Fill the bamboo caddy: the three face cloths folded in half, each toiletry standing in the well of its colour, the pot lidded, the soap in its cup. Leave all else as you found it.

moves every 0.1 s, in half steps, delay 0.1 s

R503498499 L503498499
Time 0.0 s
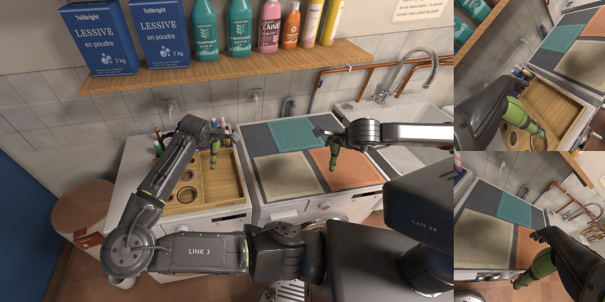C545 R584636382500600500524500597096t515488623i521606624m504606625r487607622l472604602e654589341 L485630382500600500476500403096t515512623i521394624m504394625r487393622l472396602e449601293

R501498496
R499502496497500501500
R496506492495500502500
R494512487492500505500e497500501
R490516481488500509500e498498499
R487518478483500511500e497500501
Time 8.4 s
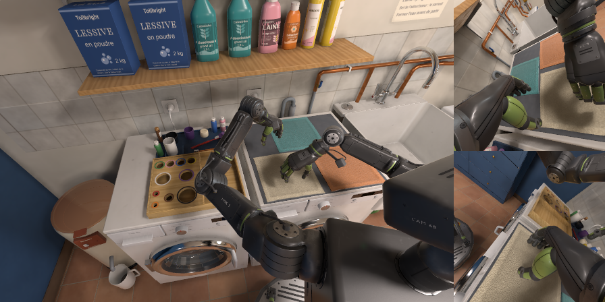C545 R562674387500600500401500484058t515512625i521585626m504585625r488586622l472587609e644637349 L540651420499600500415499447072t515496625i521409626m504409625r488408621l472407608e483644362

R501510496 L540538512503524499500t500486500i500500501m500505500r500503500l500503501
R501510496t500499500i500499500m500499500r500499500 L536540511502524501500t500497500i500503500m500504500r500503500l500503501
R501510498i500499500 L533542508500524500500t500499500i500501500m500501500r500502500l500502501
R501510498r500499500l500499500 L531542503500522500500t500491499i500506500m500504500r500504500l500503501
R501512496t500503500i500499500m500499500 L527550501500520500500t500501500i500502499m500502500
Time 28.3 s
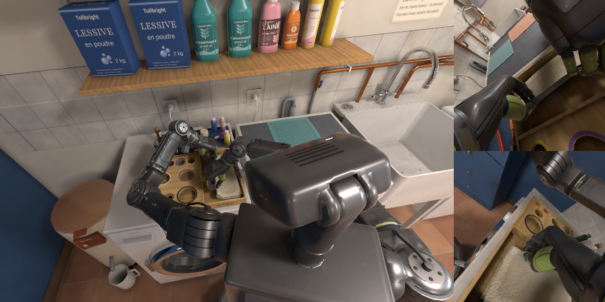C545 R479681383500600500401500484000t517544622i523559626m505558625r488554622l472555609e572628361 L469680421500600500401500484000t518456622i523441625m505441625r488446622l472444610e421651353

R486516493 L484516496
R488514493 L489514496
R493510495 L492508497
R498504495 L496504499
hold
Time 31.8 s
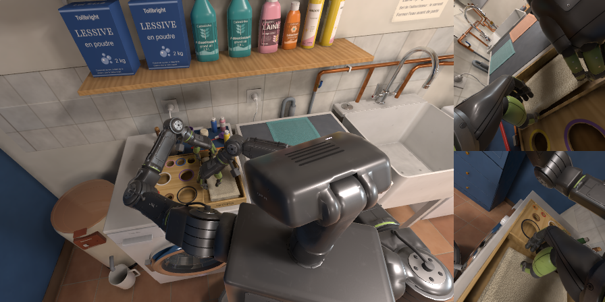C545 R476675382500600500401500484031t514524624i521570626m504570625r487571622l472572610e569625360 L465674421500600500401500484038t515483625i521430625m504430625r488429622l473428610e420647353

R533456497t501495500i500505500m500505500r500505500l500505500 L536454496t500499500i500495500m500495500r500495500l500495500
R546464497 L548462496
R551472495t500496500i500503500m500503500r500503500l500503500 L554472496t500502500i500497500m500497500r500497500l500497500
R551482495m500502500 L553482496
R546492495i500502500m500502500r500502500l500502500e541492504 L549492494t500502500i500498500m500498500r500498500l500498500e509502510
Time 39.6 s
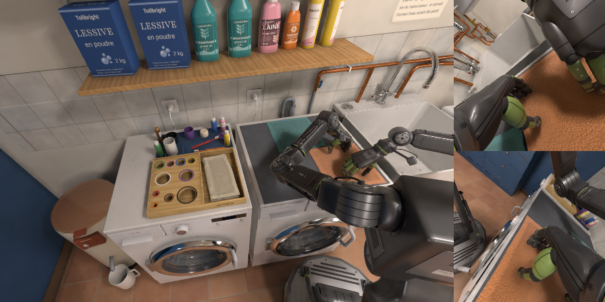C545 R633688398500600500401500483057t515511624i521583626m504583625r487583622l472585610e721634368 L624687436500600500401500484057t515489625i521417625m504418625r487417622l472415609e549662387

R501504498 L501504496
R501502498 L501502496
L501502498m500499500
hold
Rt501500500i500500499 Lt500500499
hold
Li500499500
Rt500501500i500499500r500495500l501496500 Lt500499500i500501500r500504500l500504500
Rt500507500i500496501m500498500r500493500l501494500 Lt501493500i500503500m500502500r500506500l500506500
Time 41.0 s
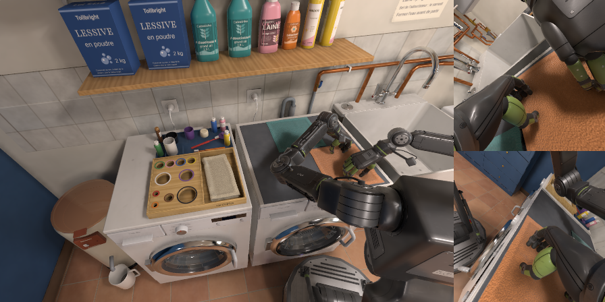C545 R633688398500600500401500483036t515525623i520575625m504578625r487576622l473578610e721635368 L624688436500600500401500484036t516474623i521425625m504421625r487424622l472422609e549662387

Rt500501500i500496500r500493500l500494500 Lt499500501m500505501r500506500l500505500
Rm500496500l500495500 Lt499502501l500504500
Rt500496501i500499501m500498500r500499500l500499500 Lt499504501i500502500r500501500l501501500
Rt500493501i500502500m500499500r500503500l500503500 Lt499506501i500500501m500501500r500497500l501497500
Rt500491501i500503500m500501500r500506500l500505500 Lt499507501i500498501r500495500l500495500
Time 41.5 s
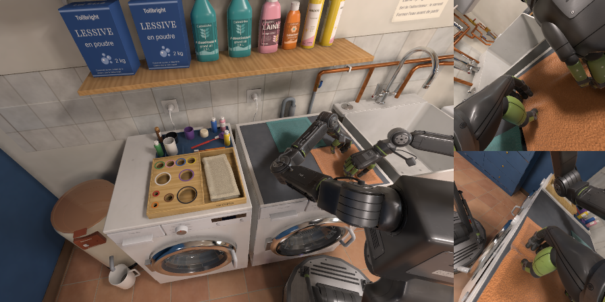C545 R633688398500600500401500483029t515528623i521571625m504573625r487569622l473571610e721635368 L624688436500600500401500484032t515474623i521428625m504425626r487430622l472428609e549662387

Rt500491501l500505500 Lt500506501l500496500
Rt499492501i500503501 Lt500505501i500498500
Rt500498501r500496500l500496500 Lt500501500i500501500r500503500l500503500
Rt500505500i500499500m500499500r500494500l500494500 Lm500504500r500502500l500502500
Rt500510498i500496499m500498499 Lt500496500i500502500m500501500r500506500l500505500
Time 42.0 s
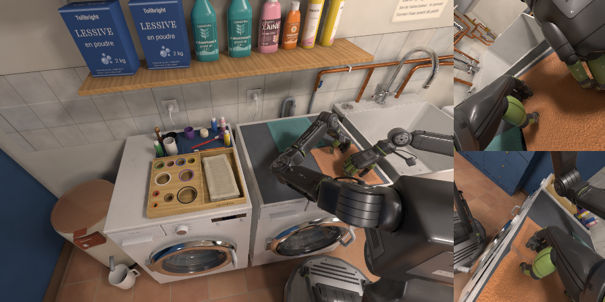C545 R633688398500600500401500483037t515522624i521573625m504574625r487573622l473574610e721635368 L624688436500600500401500484038t515479624i521427625m504425625r487427622l472425609e549662387

Rt501512498i500495499m500497500 Lt501491498i500504499m500502499r500504500l500504500
Rt501512497i500494499m500496499r500499500 Lt501486498i500507499m500504499
Rt501515496i500491498m500494499r500498500l500498500 Lt502480495i499511498m500506499l500502500
Rt501515496i500490498m500493499 Lt502479494i499513497m500507499r500501500
Rt501513496i500490498m501494499r500497500l500497500 Lt502479492i499514496m500509498r500503500l500503500
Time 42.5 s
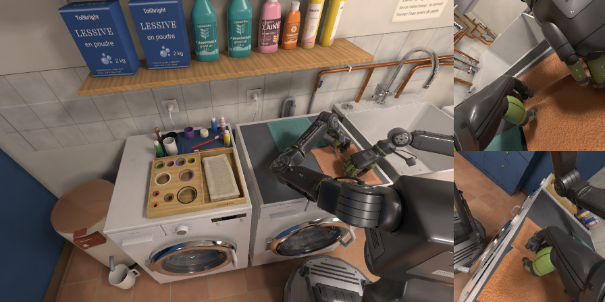C545 R633689398500600500401500483015t516538621i521566624m504569624r487568622l473570610e721635368 L624688436500600500401500484017t516463622i521434625m504428625r487432622l472430609e549662387

Rt501511496i500491498m501494499r500496500l500496500 Lt501487495i500511497m500508498r500505500l500504500
Rt501508497m500495499r500496500l500496499 Lt500493497m500505499l500505500
Rt501508497i500492498m500495499r500496500l500496499 Lt500493498i500508498m500504500r500504500l500504500
Lr500503500l500503500
Rt502512495i499490497m500495499r500497500l500498500 Lt501489495i500510497m500504499r500503500l500503500
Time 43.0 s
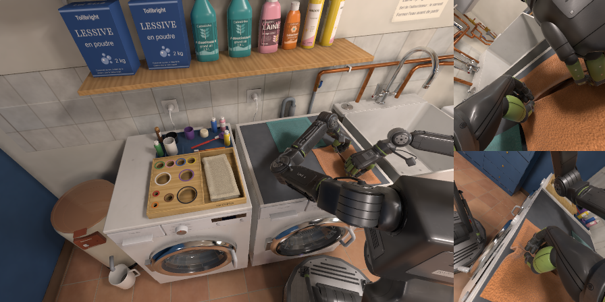C545 R633689398500600500401500483002t516545619i521561624m504563623r487563622l472564609e721635368 L624688436500600500401500483001t517455619i521440624m504437623r487437622l472436609e549662387

Rt502513495i499489497m500495499l500498500 Lt501488495i500511497m500505499r500503500
Rt502516493i499487496m500494499 Lt501485493i500513496m500505499l500502500
Rt503519491i500485495m500493498r500497500l500498500 Lt502482491i499515495m500506499r500502500l500502500
Rt503520490i500484494m500492498l500497500 Lt502481490i499516494m500506498r500502500l501503500
Rt503520489i500483494r500497500 Lt502481490i499517493m500506498r500502500
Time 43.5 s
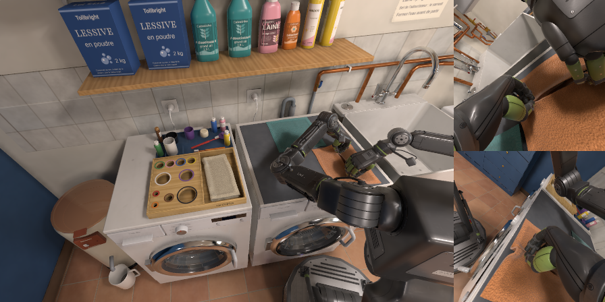C545 R633688398500600500401500483000t516547620i521561624m504561624r487560622l472562609e721635368 L624688436500600500401500484000t517452619i521441625m504440623r487441622l472439609e549662387

Rt503520489i499482493m501491497r500497499l500497500 Li499518493m501506498r500503500l500502500
Rt503521489r500497499 Lt502483491m501506498l500502500
Ri499482493r500497500l500498500 Li498517493r500502500
Rm500491497 Lt502482490i498518493m500506498r500502500l500502500
Ri499481492m500490496r500498500l500499500 Lr500502500l500502500
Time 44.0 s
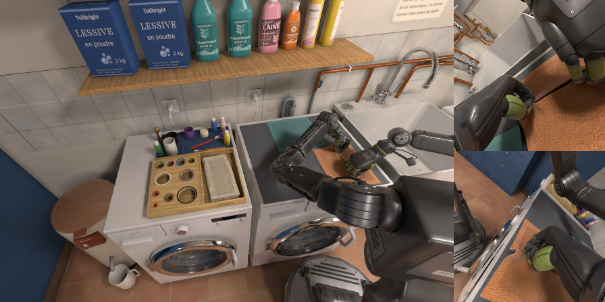C545 R633688398500600500401500483000t516550619i522560625m504560625r487556622l472558609e721635368 L624687436500600500401500484000t517449619i522442625m505443623r487444622l472442609e549662387

Rt503519489i498481492l500498500 Lt502481490m500506498
Ri497481492r500499500 Lt502481489i498518492m500506498r500502500
Rt503519489m501491496 Lt502480489l500501500
Rt503518490 Li497519492m500507497r500502500
Ll500502500
Rr500499500 Li495514494r500502500
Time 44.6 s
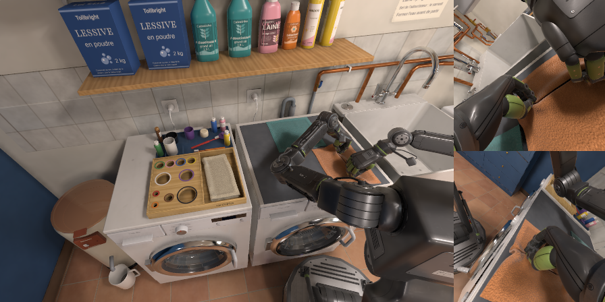C545 R633688398500600500401500483000t515552618i520558625m504558624r487554621l472556609e721635368 L624688436500600500401500484000t516442616i525451622m504446623r487446622l472445609e549662387

Ri500481492m500491496 Lt503490494i495508496m501505498l500502500
Lt499517510i497496504m500500503r500506499l500505500
Rl500499500
R503504499t505518489 Lt501515509i500499502m500502502
Lt501512507i499505499m501504501
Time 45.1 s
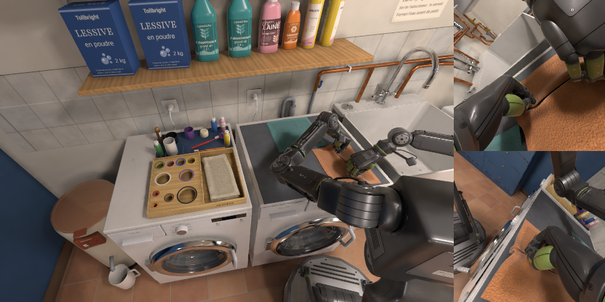C545 R633688397500600500401500483000t514552619i518558625m503557624r487553621l472555609e721635368 L624688436500600500401500484000t514442618i522448626m503448625r487452621l472450609e549662387

Rt505518490 Li499504499m501503500r500498500
Rt505515492i502482493m501492497 Lt501520505i499495500m500494500r500492500l500491500
Rt503503500i502489497m501495499r500502500l500502500 Lt501521504i499494499m500492500l501493500
Rt501489504i501496499m501499500r500504500l501504500 Li497494498m501492499r500492501l500493500
Rt500485505i500500501m501501501r500504500l501504500 Li498493497m501492500l500496500
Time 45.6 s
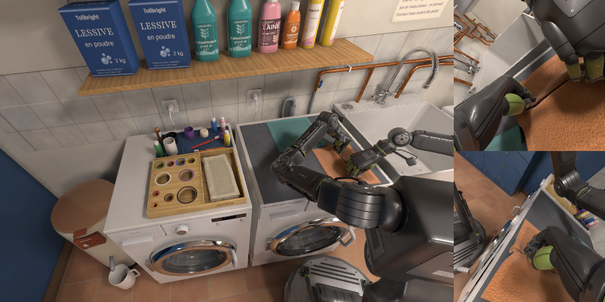C545 R633688398500600500401500483000t515551620i521556625m504556625r487554621l472556609e721635368 L624688436500600500401500484000t514442618i522446626m503447624r487446621l472444609e549662387

Rt501484505 Li498491498m501491501
Rt501486504i501503501m500503501r500502500l500503500 Lt501523508i498490500m501490503r500497500l500496500
Rt501488502i501505500m500504501r500503500l500503500 Lm501489503
Rt500491501m500505501 Lt501525509i499496503m501489504r500497500
Ri500506501 Li499498503m501488504
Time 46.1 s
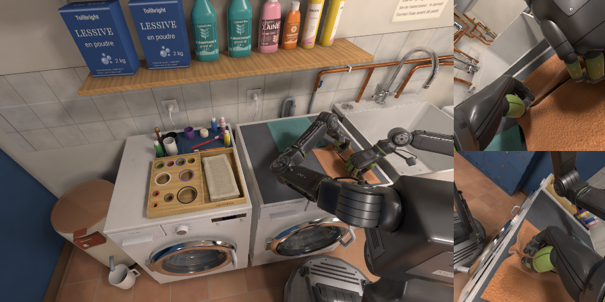C545 R633688398500600500401500483008t516534625i521556625m504557625r487558621l473560609e721635368 L624688436500600500401500483000t514441615i522442622m504444623r487442622l472439609e549662387

Ri500506501m500505501r500502500l500502500 Lt501526509i499496503m502486504r500497500l500497500
Rt500493501i500506501m500505501r500503500l500503500 Li499494502m502485505
Rt500494500i500505500m499505500r500502500 Li499492502m502484505
Li499491502m501483505
Rt500494500i500504500m500505501r500502500l500502500 Lr500501500l500501500
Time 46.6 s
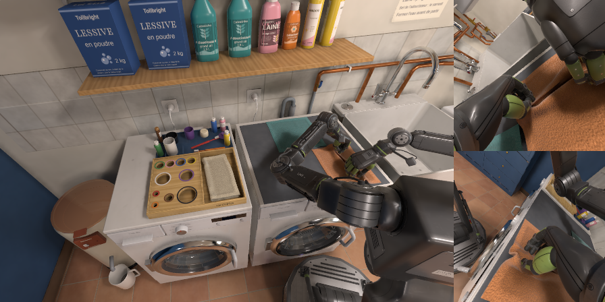C545 R633688398500600500401500483018t515530625i521563625m504563625r487562621l473564609e721635368 L624688436500600500401500483000t514445616i522444624m505442623r487438622l472436609e549662387

Rt500494500i500504500r500503500l500502500 Lt501520505i498489501m501485503r500497500l500498500
Rm500504501 Lt500516503m500490502
Rt500499500m500502500r500497500l500496500 Lt500513502i499494500m500492502
Rt500508499i500497500m500498500 Lt500507501m499494502
Rt501516497i500493499m500496499 Lt500498500i501499500m499497500r500502500l501502500
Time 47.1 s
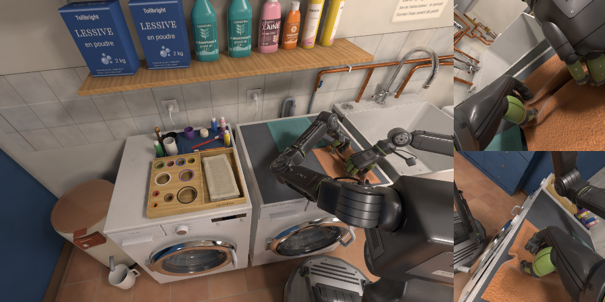C545 R633688398500600500401500483024t515527624i521566625m504565625r487563621l473564609e721635368 L624688436500600500401500483028t515474625i520431626m505430626r487435622l472434609e549662387

Rt502524493i499488497m500493498 Lt501489498i501505499m499502499
Rr500499500 Lt501482495i501509498m499505498
Rt501507498i500495499r500498500l500499500 Lt502478493i500512497m499507498r500501500
Rt500502499i500497499m500499500r500499500l500500501 Lt501486496i500508498m500505499l500499500
Rt500494502i500501501m500502501r500503500l500503500 Lt500502501i500501500m500502500r500498500l500497500
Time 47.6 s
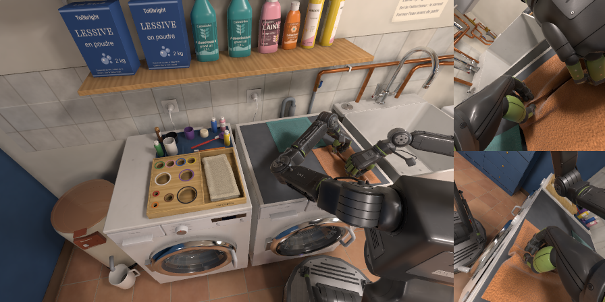C545 R633689398500600500401500483002t516543621i521560624m504560624r487559621l473561609e721635368 L624688436500600500401500484005t516456620i521439624m504435624r487438622l473436609e549662387

Rt499487503i500505501m500505501r500507500l500507500 Lt499514503i500496501m500499501r500496500l500496500
Rt499485503i500507501m500506501r500507500l500507500 Lt499516503i500495501r500496500l500496500
Rt499488502i500507501m500506501 Lt499514503i500494501m500499501
Rt500491501i501507501m500505501 Lm500499501
Rt500493501m500504501 Li501496501
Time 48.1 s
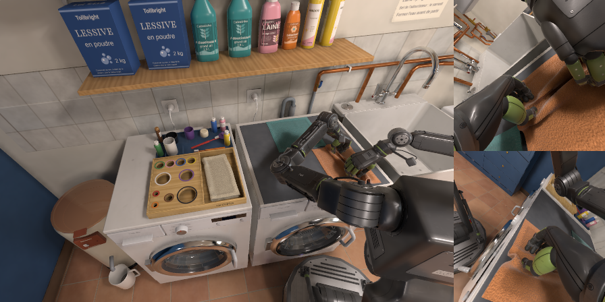C545 R633689398500600500401500483020t515530624i521565625m504565625r487567621l472569609e721635368 L624688436500600500401500484021t515471624i521435625m504434625r487434622l473431609e549662387

Rt500493501i501505501m500505501r500501500l500501500 Lt500504501i501496501m500498501r500499500l500499500
Rt500492501i500506501m500506501r500503500l500502500 Lt500506500i501494501m500495500r500497500l500498500
Ri500506501l500502500 Lm500495501l500498500
Rt500493501 Lt499506500i500495501m500495501
Rt500492501i500506500m500505501r500502500l500503500 Lt499505500i500495500m500495501r500499500l500498500
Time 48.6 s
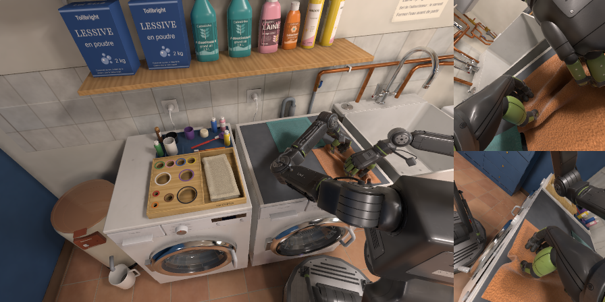C545 R633688398500600500401500483031t515524624i521569625m504570625r487569621l472571609e721635368 L624688436500600500401500483029t515476624i522431625m504432625r487431622l473429609e549662387

Rt500493501i500507500r500502500 Lt499506500i499493500m500493500r500498500l500497500
Rm500505501
Rt500491500i500508500m501506500r500503500l500504500 Lt500507500i499492500m500491501r500496500l500496500
Ri500505500l500503500 Lt500507500i500493500m500492501r500496500
Rt500490500i499506500m500507500r500505500l500505500 Lt500508500i500491500m500491501r500495500l500495500
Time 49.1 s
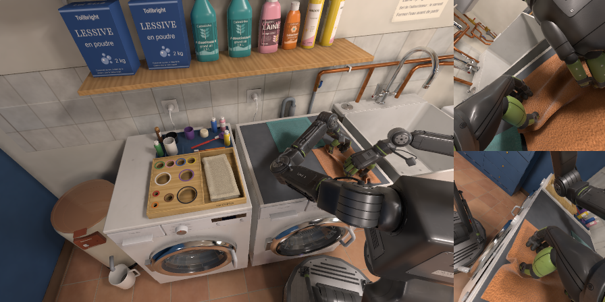C545 R633688398500600500401500483042t515519625i521577625m504575625r487572621l472575609e721635368 L624688436500600500401500483040t515481624i521426625m504426625r487428622l473425609e549662387

Rt500491499i499505500m500507500l500504500 Lt500507500i500492500m500491501r500496500
Rt500491499i499506500m500508500r500505500l500505500 Lt500508500i500491500m500491500r500496500l500495500
Rt500491499i500506500m500507500r500504500l500504500 Lt500507500i500492500m500491500r500496500l500496500
Rt500491500i500506500m500507500r500504500l500504500 Lt500507500i500493500m500491500r500496500l500496500
Rt500490500i501508500m499507500r500505500l500504500 Lt500508500i501493500m500491501r500495500l500496500
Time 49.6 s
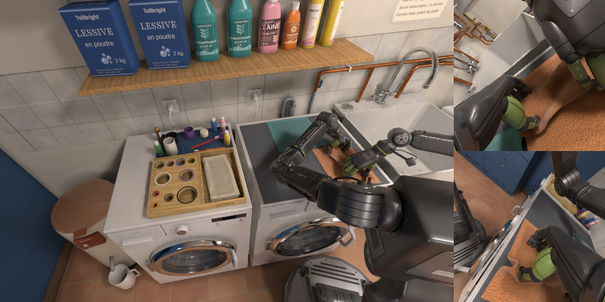C545 R633688398500600500401500483054t515512624i520581625m505582625r487578621l472581610e721635368 L624688436500600500401500483055t515488624i521418625m504419625r487422622l472419609e549662387

Rt501490500i501507500l500504500 Li501494500m500492501l500496500
Rt501489500i501507500m499506501r500505500l500503500 Lt501509500i501494500m500493501r500495500l500496500
Rl500503500 Lt501509500
Rt500497500i500502500m500502500r500499500l500498500 Li500497500l500498500
Rt500507500i500495500m500498500 Lt500501500i499499500m500497500r500501500l500501500
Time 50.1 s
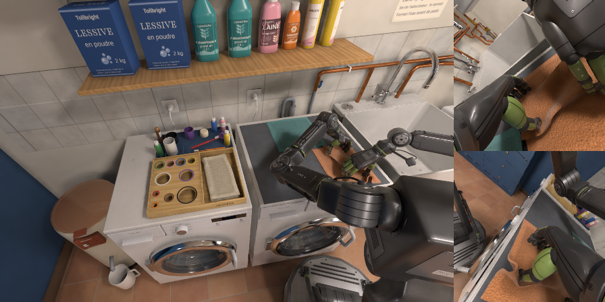C545 R633688398500600500401500483068t515507624i521590625m504589625r487585621l472587610e721635368 L624688436500600500401500483067t515492624i522409625m504411625r487415622l472413609e549662387

Rt501516499i499489500m500495499 Lt500492500i499504500m500501500
Rt501524498i499485500m500492500 Lt500485499i499508500m500504499
Rt501519498m500492499r500497500l500498500 Lt501480498i500511500m500505499
Rt500509499i500491499m500493500r500494500l500495500 Lt501486498i500509500m500506499r500503500l500502500
Rt500501500i500493499m500493500r500491500l500492500 Lt500494499i500507500m500506500r500505500l500505500
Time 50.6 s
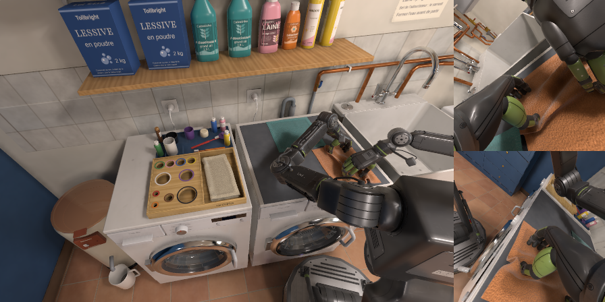C545 R633688398500600500401500483037t516528623i520579626m504582625r487581621l472583610e721635368 L624688436500600500401500483047t516477623i521416625m504413624r487416622l472414609e549662387

Rt500497501r500492500l500492500 Lt500500501m500506501r500507500l500507500
Rt500496501i500497500r500494500 Lt499503501r500506500
Rm500497500r500496500l501496500 Lt500503501l500504500
Rt500496501 Lm500504500r500503500
Rt500496501r500498500 Lt500503501l500502500
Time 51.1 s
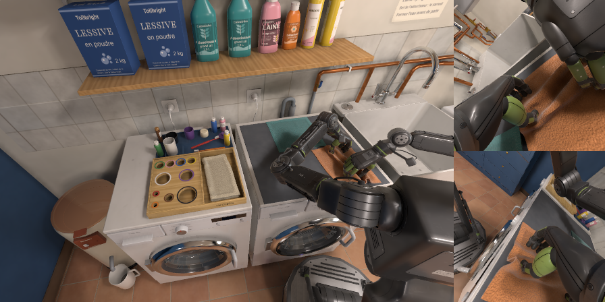C545 R633688398500600500401500483035t516526623i520575625m504576625r487571622l473573610e721635368 L624688436500600500401500484042t516476624i521420625m504418625r487424622l472422609e549662387

hold
R503498499t500496500i501500500m501500500r500501500l500501500 L499498497t500504500i500501500m500502500r500499500l500499500
R503494499t499496500r500503500l500504500 L499494497t500505500i500502500m500503500l500497500
R503488499t499488500i500506500m500506500r500512500l500511500 L499490497t500510500i500498500m500499500r500493500l501494500
R501482498t500494500i500503500m500503500r500508500l500506500 L501482498t500505500i500501500m500502500r500497500l500496500
R499478497t500494500i500503500m500503500r500506500l500505499 L503478499t500504500m500501500r500497500
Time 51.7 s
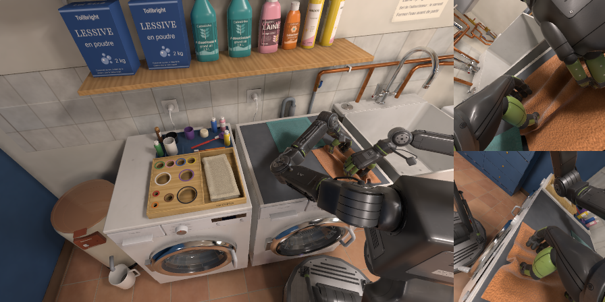C545 R633687398500600500401500483045t515518624i521578625m504578625r487577622l473580610e721634368 L624687436500600499401500484049t515484624i521420625m504420625r487421622l472419610e549661387

R499476496t500501500i500499500m500499500r500499500 L503476499t500498500i500501500r500501500
R501478496t500504500r500495500l500496500 L501478496t500497500i500501500r500505500l500506500
R503482499t501510500i500496500m500498500l500495500 L501482496t500490499i500504499m500502499
R499488497t500503500i500496500m500495500 L499486497t500497500i500505500m500505500l500504500
R497494497t500503500i500497500m500499500r500497500l500497500 L496492499t500498500i500501500m500501500r500503500l500502500
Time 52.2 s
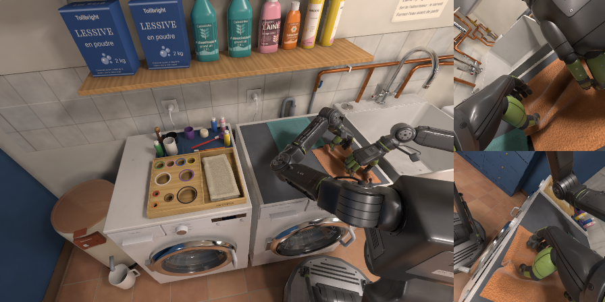C545 R633682398500600500401500483041t515521624i521577625m504578625r487575622l473577609e721632368 L624682436500600500401500484042t515479624i521423625m504422625r487425622l472423610e549659388

R489496496t500512498i500493499m500496499r500496500l500497500 L482496496t500491499i500505500m500504500l500502500
R479498494t500502500i500499500m500499500l500496500 L467498492t500498500i500504500m500505500r500503500l500503500
R471498492t501510498i500494499m500496499 L453498489t500498500r500503500l500503500
R465498490t500497502i500497501m500496501r500498500l500497500 L445500489i501500500m500501500r500504500l500504500
R463498491t500498501r500497500 L443500488t501490498i500505499m500501499
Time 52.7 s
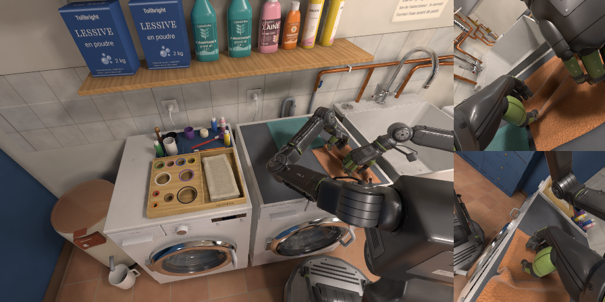C545 R628682397500600500401500483027t516529623i521570625m504573624r487571622l473572609e717631371 L616681434500600500401500484032t515476624i521428625m504429625r487429622l472427610e541659385

R467500492t499497502i500498501m500497501r500496500l500497500 L446500489t500498500i500504500m500505500r500503500l501504500
R475500493t500501500i500497500m500495500l500497500 L458500491t500498501m500504501r500503500
R483500494t500503499m500499499r500498500 L473500492i500502501m500504501
R492502497t501510498i500494499m500498499 L487500495t500498500i500501500m500501500r500504500l500504500
R499504497t500503500i500498500r500499500l500499500 L497502497t501488497i500506499m500504499r500505500l500505500
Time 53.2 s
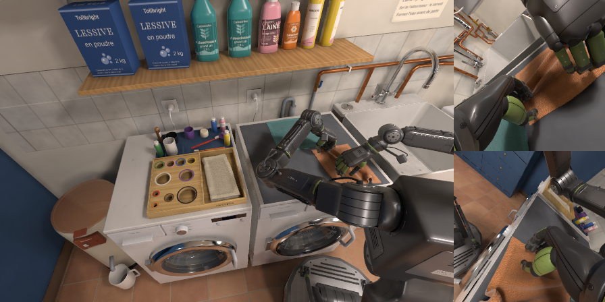C545 R620682395500600500401500483023t515529624i521566625m504568625r487567622l472569609e712632373 L604682433500600500401500484025t515472624i521433625m504433626r487433622l473431610e533658380

R501506496t500505499i500497499m500498500 L501506498t500498500i500501500m500502500r500505500l500505500
R501508496t499498501i500501500m500501501e497498501 L501510498t500497499i500502499m500502499
R501512498t499496501i500502500m500498501 L501512496t499506502i500499501m500499500r500497500l500497500
R501514498 L503514497m500499500
R501514496 L503514499m500500501
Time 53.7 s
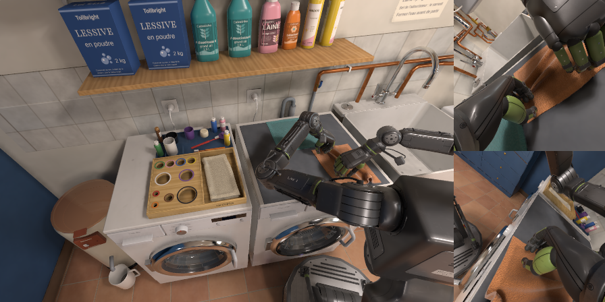C545 R620685395500600500401500483020t515530624i521564625m504567625r487566622l472568609e711633373 L603685432500600500401500484019t515469624i521435625m504435625r487437622l473435610e533659379

R501512498 L501510498t500502500
R503510499 L501508498
R501508496 L501506498
hold
L501502498
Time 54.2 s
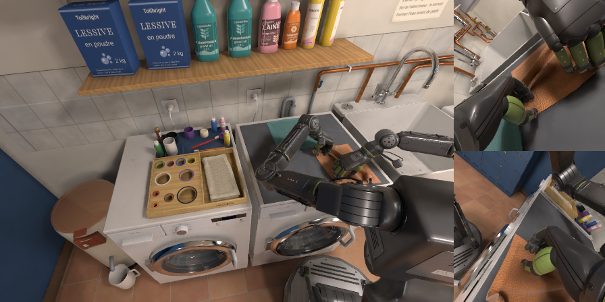C545 R620688395500600500401500484021t514529625i521565625m504565625r487566622l472568609e711634372 L604687433500600500401500484021t515471624i521435626m504435626r487435622l473433610e533660378

Rt501500500 Lm500500499
hold
L501500498500500500500
R501500498i500500501 L499500497m500499500
R497500497m499500500 L495500496
R491500497 L491500495
R483500494 L487502495i500500499
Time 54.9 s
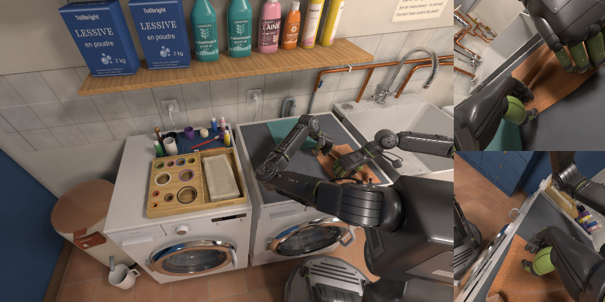C545 R619688395500600500401500483021t515528625i521564626m504565625r487566622l472568609e710634373 L603687433500600500401500484022t515471624i521434626m504434625r487435622l473433610e533660378

R479500493t501501499 L482502496
R477500494t501502499 L481502495i500503499m500501501
R475500493 L479500493t500499500i500502499m500500501r500504500l500504500
R475500493i501503500m501501500 L479500494t500495499i500504499m500501499
R473500492 L479502494t501491498i500505499m500503499
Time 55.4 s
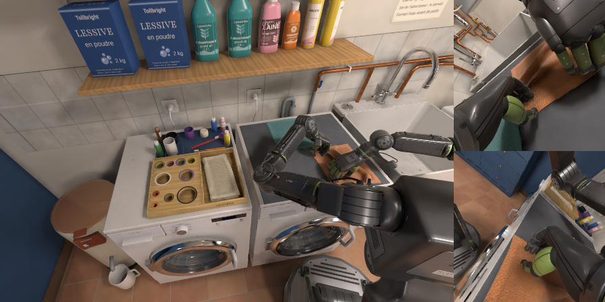C545 R614688395500600500401500483020t515528624i521563625m503564625r487566622l472568609e707635374 L599687432501600500401501484022t515470624i521433625m504433626r487435622l472433610e530659376

R475500493t500502500m501502501 L481502495t500493499
R475498493i500504501 L481500495t500497499
R475498493m500503501 L481500493r500502500l500501500
R475500493 L481500495t500502500i500501500l500502500
R475500493t500502500 L479500494t500504501
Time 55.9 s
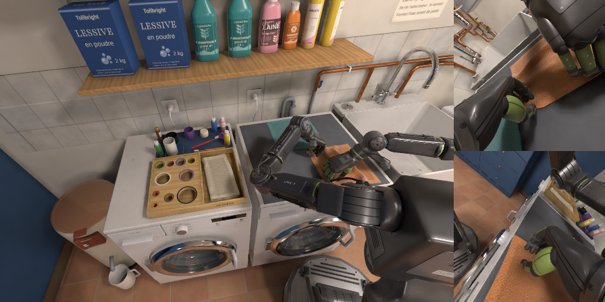C545 R607688393500600500401500483021t516529624i521565626m505565625r487566622l472568609e700635376 L594688431500600500401500484011t516462622i521437624m504434625r487439622l472437610e526658373

R475498493e479492505 L479500494t500504502i500500501
R475500493m499502501e477494505 L481502495t500504502
R475500493m499502501 L481502495i500500501
R475500493 L479502494i500503499m500502500r500501500l500501500
R475500493t499502500 L479502494
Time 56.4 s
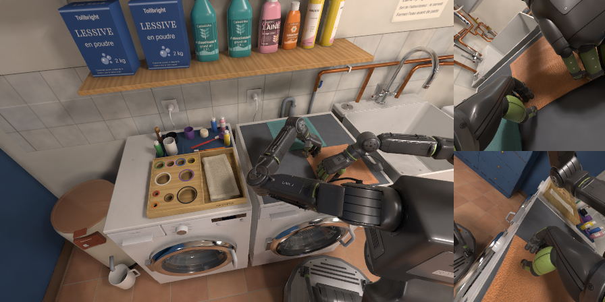C545 R600688392500600500401500484022t515528625i521565626m504565625r487566622l472568609e694634377 L589687430501600501401501484017t516466624i521433627m504435625r487440622l472439610e523657370

R475500493i500502500 L479504494r500502500
R477500494 L479502494l500501500
R479500493t500503499 L481502493
R483500494t500504499e484518498 L485502495
R487500495e486522497 L489502496
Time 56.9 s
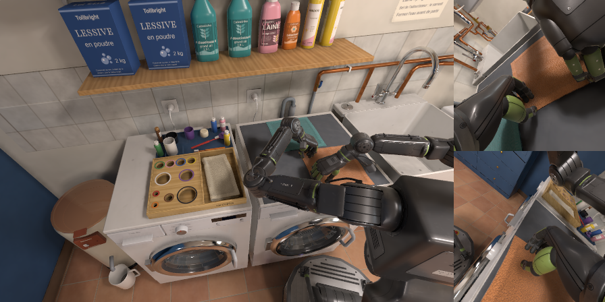C545 R594688391500600500401501483023t514528625i521566625m504565625r487566622l472568609e688635377 L584687429501600501401501484016t516466624i521435625m504436625r487442622l472440610e520655368

R492498497e492514497 L492502497
Rt501504499m501501501
hold
hold
R501496498i499501500 L499500497
R501494498t500500499m500502500 L499496497t499502500
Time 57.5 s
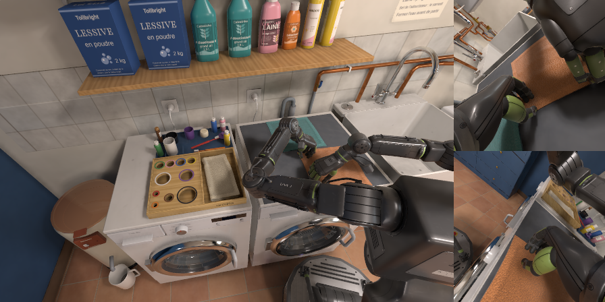C545 R592688391500600500401500484019t515531624i521566625m504565626r487566622l472568609e688637377 L583687429500600500401501484016t516466624i521435625m504436625r487443622l472440610e520655368

R501490498t500498500 L499492497t499503500i500502500r500498500l500498500
R503486497t500496501r500501500l500501500 L501488498t499505500i500499500m500499500r500494500l500494500
R505482498i501500500 L503484497t500505500i500498500m500498500r500491500l501493500
R505482498t500497500 L503482497t500505500i500497500m500497500r500492500l500493500
R504486499t500499500r500501500l500501500 L503484499t500503500
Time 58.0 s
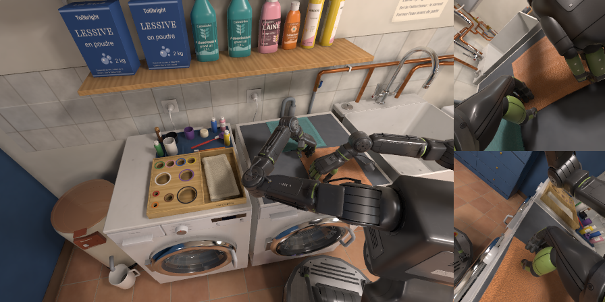C545 R593685391500600500401500483024t515528624i521567625m504567626r487567622l472569609e688635377 L583685429500600500401500484021t515471624i521435625m504435625r487436622l473434610e520654368

R504490499t500498500i500501500m500501499r500502500l500502500 L506488500t500502500i500498500m500498500r500497500l500496500
R511494500 L515494499
R521496501t500498500i500502500m500502500r500502500l500502500 L525496501t500502500i500498500m500498500
R533498503 L539496503r500499500
R545498505t500498500i500502500r500501500l500502500 L551496506t500502500i500498500m500498500r500498500l500498500
